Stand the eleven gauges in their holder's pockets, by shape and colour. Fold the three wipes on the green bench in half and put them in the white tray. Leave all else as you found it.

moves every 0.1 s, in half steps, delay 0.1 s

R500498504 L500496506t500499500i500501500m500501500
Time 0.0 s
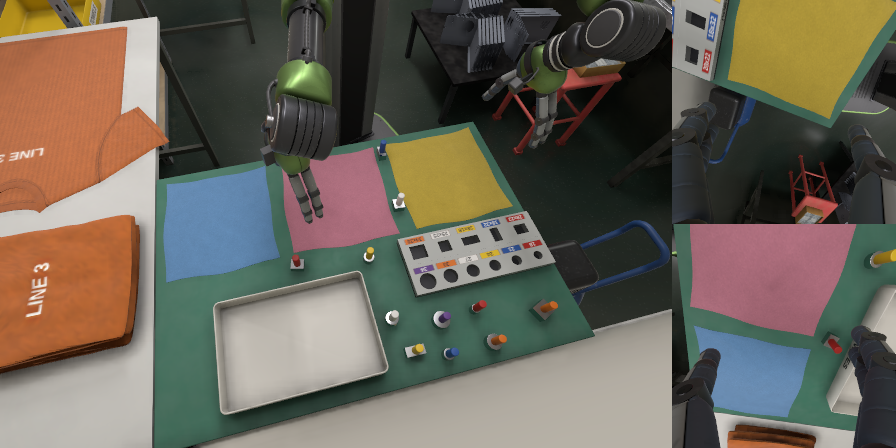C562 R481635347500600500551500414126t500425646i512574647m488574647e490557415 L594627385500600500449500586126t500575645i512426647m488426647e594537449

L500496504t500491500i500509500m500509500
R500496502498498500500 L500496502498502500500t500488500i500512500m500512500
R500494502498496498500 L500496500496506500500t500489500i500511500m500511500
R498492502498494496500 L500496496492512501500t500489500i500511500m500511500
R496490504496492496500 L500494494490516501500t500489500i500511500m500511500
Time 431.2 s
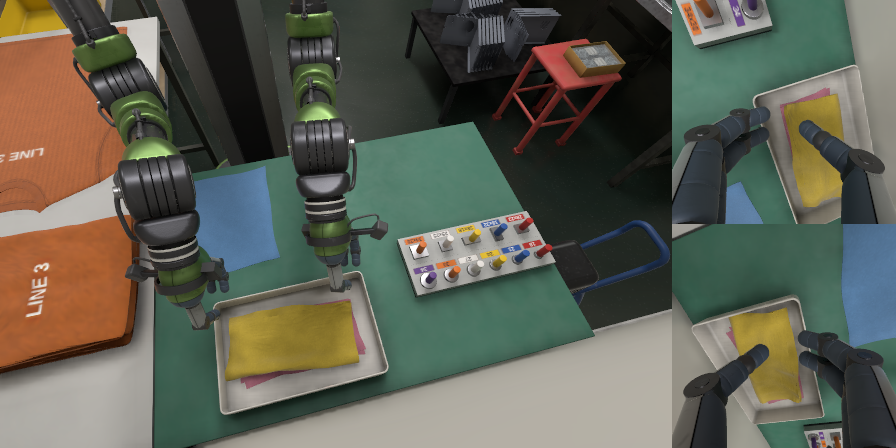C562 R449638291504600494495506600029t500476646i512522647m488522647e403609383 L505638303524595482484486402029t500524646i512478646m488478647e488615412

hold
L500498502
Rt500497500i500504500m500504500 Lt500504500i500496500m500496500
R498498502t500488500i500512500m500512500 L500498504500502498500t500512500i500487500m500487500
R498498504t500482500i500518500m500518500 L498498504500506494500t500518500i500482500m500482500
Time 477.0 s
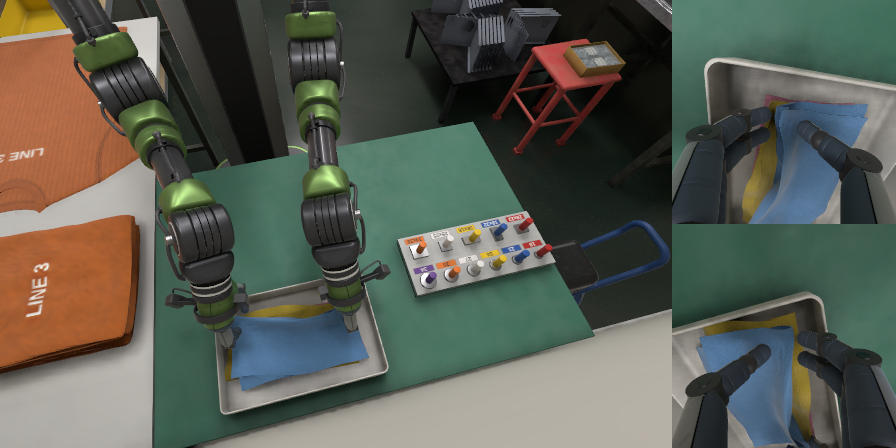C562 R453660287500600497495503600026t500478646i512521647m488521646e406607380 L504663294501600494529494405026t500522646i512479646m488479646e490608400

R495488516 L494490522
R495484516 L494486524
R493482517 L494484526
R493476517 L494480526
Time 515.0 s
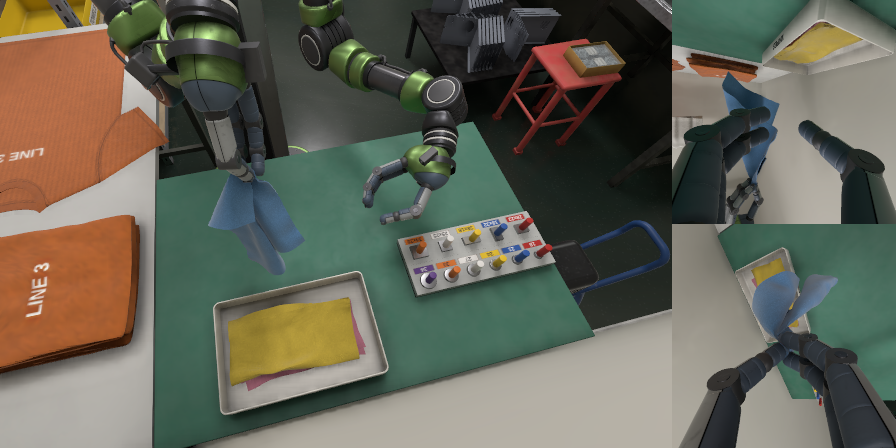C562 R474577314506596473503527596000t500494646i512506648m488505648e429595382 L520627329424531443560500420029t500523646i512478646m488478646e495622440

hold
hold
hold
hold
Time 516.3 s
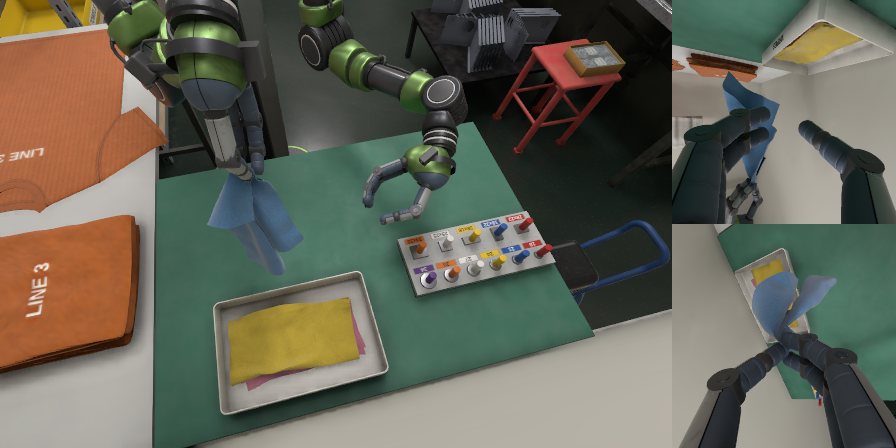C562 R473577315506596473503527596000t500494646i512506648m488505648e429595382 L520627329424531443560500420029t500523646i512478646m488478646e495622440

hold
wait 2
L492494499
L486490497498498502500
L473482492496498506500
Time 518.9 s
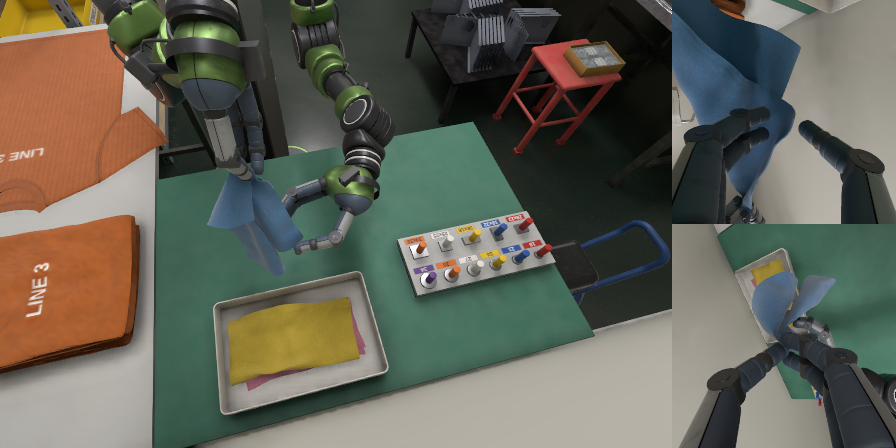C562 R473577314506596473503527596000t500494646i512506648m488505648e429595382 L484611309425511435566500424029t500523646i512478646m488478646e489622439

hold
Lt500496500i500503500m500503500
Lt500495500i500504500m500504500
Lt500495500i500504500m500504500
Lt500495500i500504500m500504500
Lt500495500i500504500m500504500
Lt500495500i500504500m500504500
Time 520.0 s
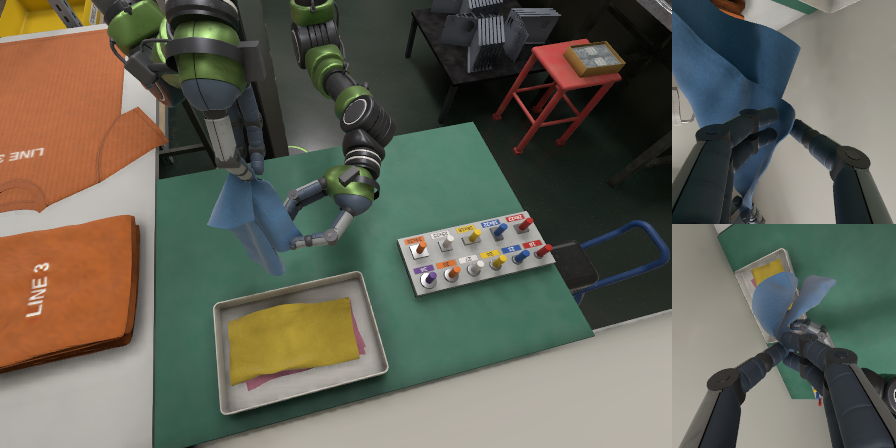C562 R473577314506596473503527596000t500494646i512506648m488505648e429595382 L484611309425511435566500424007t500511646i512487646m488487646e489622439

Lt500495500i500504500m500504500
Lt500495500i500504500m500505500
Lt500495500i500505500m500505500
Lt500495500i500505500m500505500
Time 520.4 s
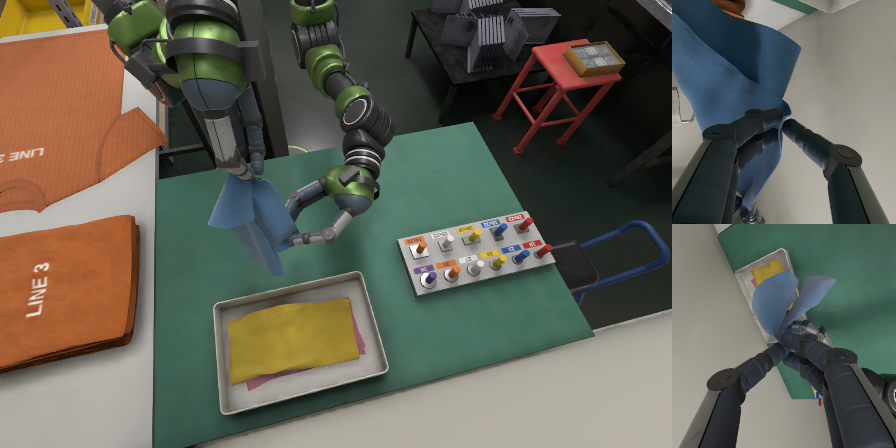C562 R473577314506596473503527596000t500494646i512506648m488505648e429595382 L484611309425511435566500424000t500506646i512491647m488491647e489622439

Li500506500m500506500
Lt500497499i500507499m500507499
Lt500495498i500506499m500506499
Lt500489495i500507496m500508496
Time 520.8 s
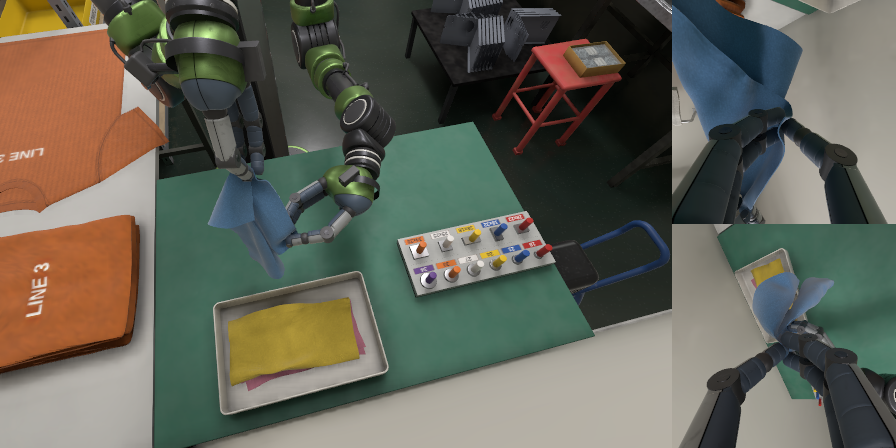C562 R473577314506596473503527596000t500494646i512506648m488505648e429595382 L484611309425511435566500424000t500507648i512493648m488493648e489622439

Lt500483492i500511494m500512494
Lt500480489i500514492m500515492
hold
Li500514494m500515493
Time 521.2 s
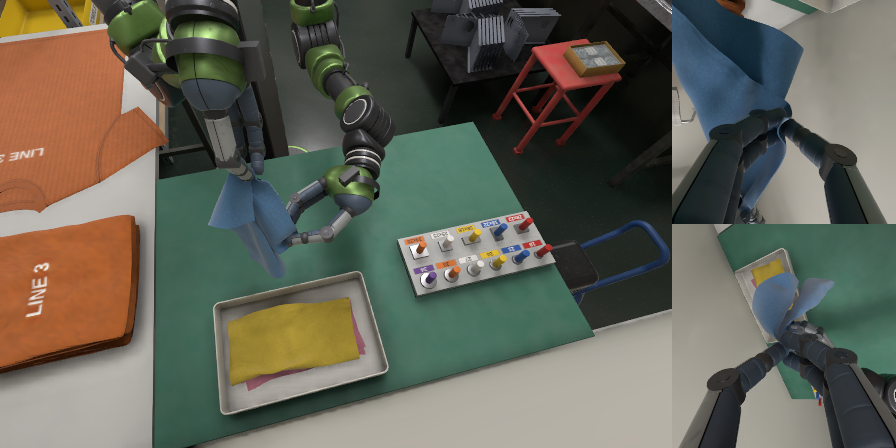C562 R473577314506596473503527596000t500494646i512506648m488505648e429595382 L484611309425511435566500424000t500505647i512494647m488493648e489622439

hold
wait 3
R496500502 L500498502
R494500502500500498500 L502496502500500496500
R490502501500502494500 L506494502502498494500
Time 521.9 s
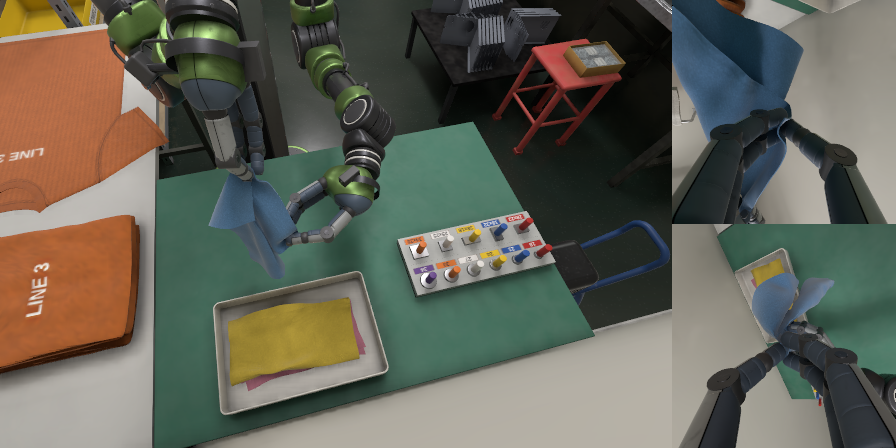C562 R473577314506596473503527596000t500494646i512506648m488505648e429595382 L484611309425511435566500424000t500504647i512495647m488493648e489622439

R484502501501502492500 L510492503503498490500
R480504502501502488500 L514488505505498486500
R476506502501504486500 L520486506505498482500
R472510502499504484500 L526478506506496480500
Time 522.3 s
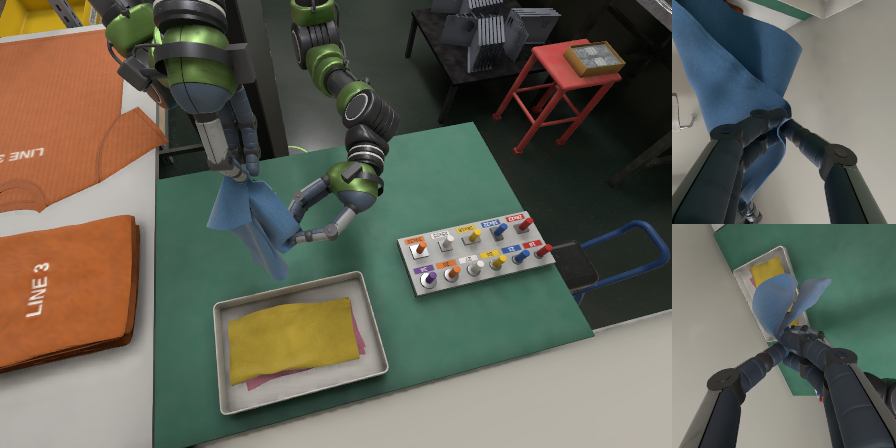C562 R472577314510596473505526596000t500494646i512506648m488505648e427596382 L486610309426516434566498425000t500504647i512495647m488493648e489622439

R470512502499506482500 L529472508508496477500
R470516504500506480500 L533466511508496475500
R472518504502506478500 L533460513508496473500
R474522504502506478500 L533456513508496473500
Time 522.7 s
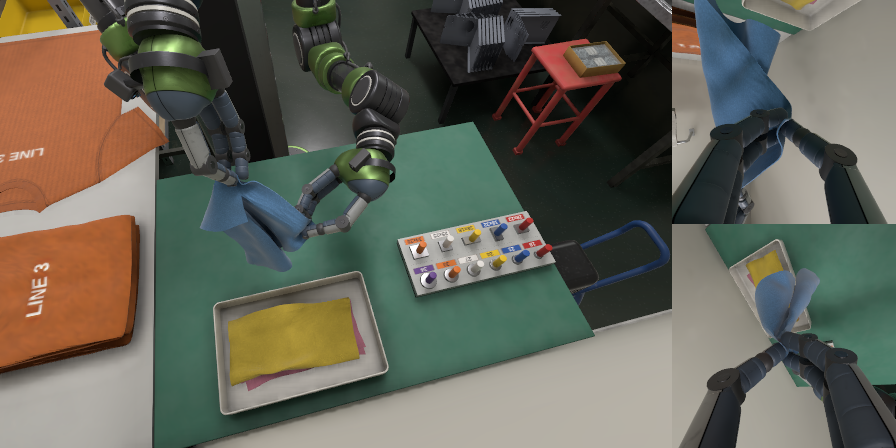C562 R467580315520594473511525596000t500494646i512506648m488505647e421601383 L492606310431529434567491426000t500504646i512495647m488493648e490622436

R478522504502506476500 L531452514510496471500
R481522507502506476500 L529448514510494471500
R485522509502506476500 L525446514510494471500
R489522509500508476500 L521446516510494471500
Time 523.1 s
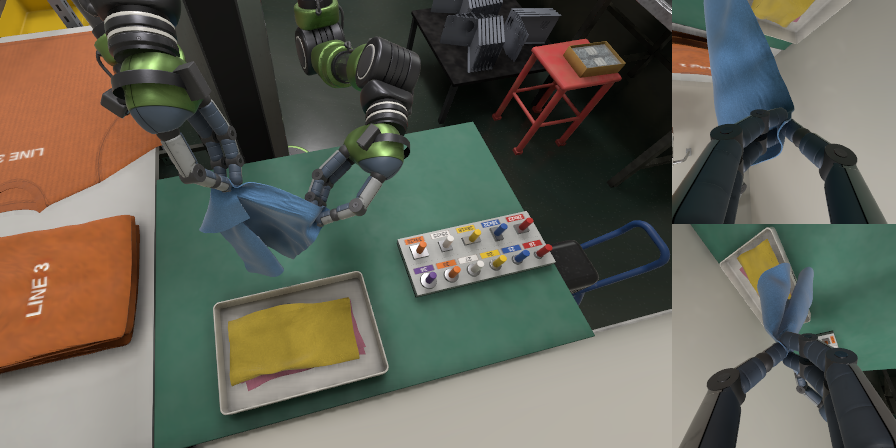C562 R465584315531591473518522596000t500494646i512506648m488505647e415606385 L497599312438543434567485427000t500504646i512495647m488493648e492621432

R493522509500508476500 L519446516508496471500
R497522510500508476500 L515446515508496471500
R499520510502506476500 L511448513508496471500
R501520510502506478500 L507450511510496471500
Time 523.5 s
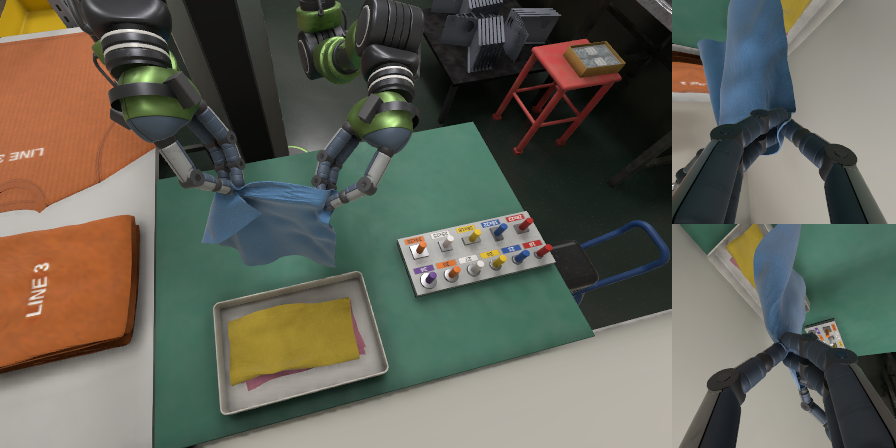C562 R465587316541587472523520595000t500494646i512506648m488505647e411609388 L499592314446554435566478428000t500504646i512495647m488492648e494620427

R503518510502506478500 L505452510510494471500
R505518510502508478500 L503454510510494471500
R507518511502508476500 L499458508510494471500
R507518511502508476500 L498460506508496471500
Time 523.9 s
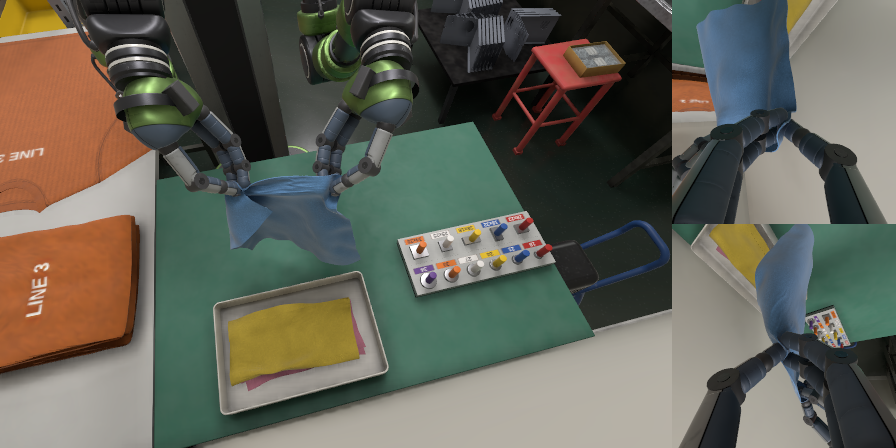C562 R466590318552580471530515594000t500494646i512506648m488505647e406613393 L501585315459566437564471429000t500504646i512495647m488492649e495617418

R507520509502506476500 L494462506509496469500
R508522507500506476500 L492464503509496469500
R506522506500506476500 L490468501508496471500
R508522507502508478500 L486472499508496471500
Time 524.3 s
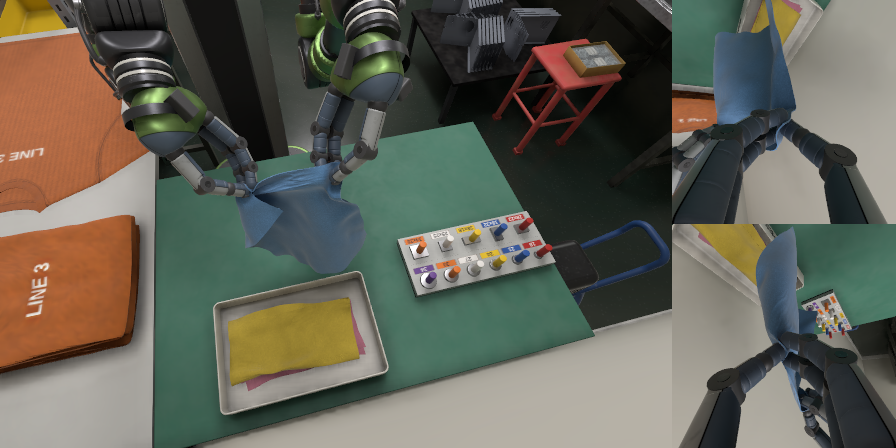C562 R468592318560574469534511593000t500494646i512506648m488505647e403615397 L500580316471574439561465428000t500504646i512495647m488491649e494615413

R508522507502508478500 L484472499508494471500
R508522507502506478500 L484476499508494473500
R508522507502506480500 L484476497508496475500
R508520507501506482500 L484480497508496477500
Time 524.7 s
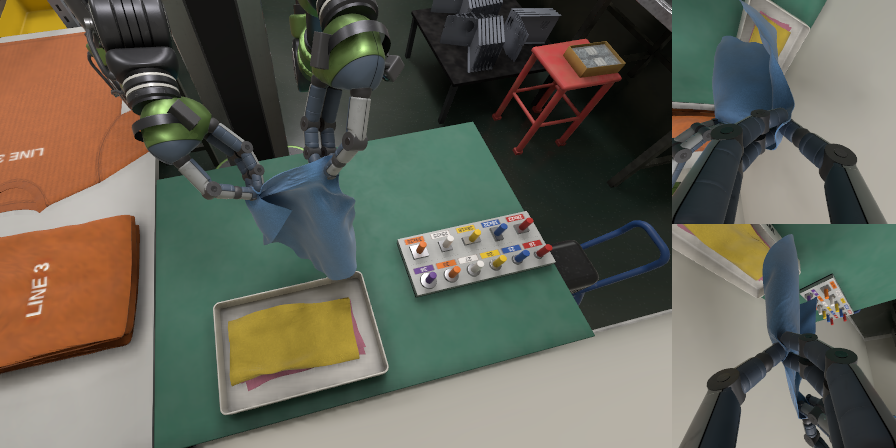C562 R470595319568566467539506592000t500494646i512506648m488505647e398618401 L498577316484580443557460428000t500504646i512495647m488491649e491612407

R508518507501506484500 L484480497508496479500
R508516507501504486500 L486484497506496480500
R506512504501504488500 L488486497503498484500
R504510504501502492500 L490488499503498488500
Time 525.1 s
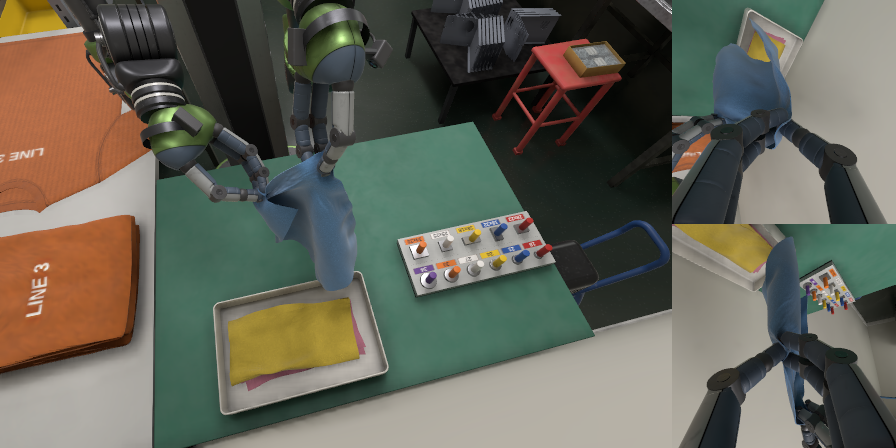C562 R472597319573560466541502591000t500494646i512506648m488505647e395619405 L496575315495584446553457427000t500503646i512495647m488491649e488610403

R504510504500502496500 L494490500501500492500
L496492500
hold
hold
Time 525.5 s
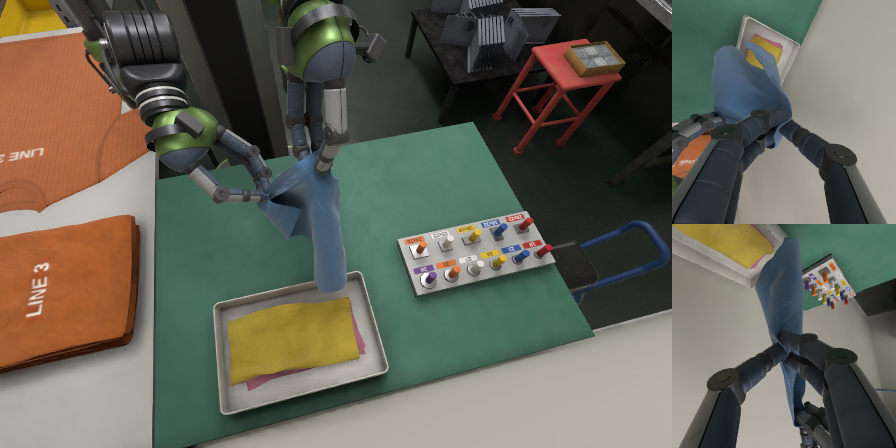C562 R473598320574557465542501591000t500494646i512506648m488505647e394620406 L495574315499585447552455427000t500503646i512495647m488491649e486609401

hold
hold
hold
hold
